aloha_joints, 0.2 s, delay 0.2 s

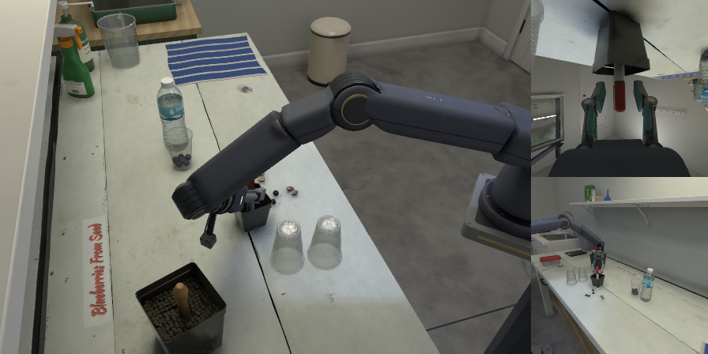R joints -25 72 13 59 -56 91 -38, 595 108 108, 3 -81 -59, 100 3 0, 46. Camera 231 700 771, 35 -65 -67, -88 -48 0
[-0.440, 1.249, 0.228, 1.022, -0.974, 1.594, -0.672, 0.48]

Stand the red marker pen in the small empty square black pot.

[-0.444, 1.243, 0.229, 1.018, -0.972, 1.602, -0.676, 0.48]
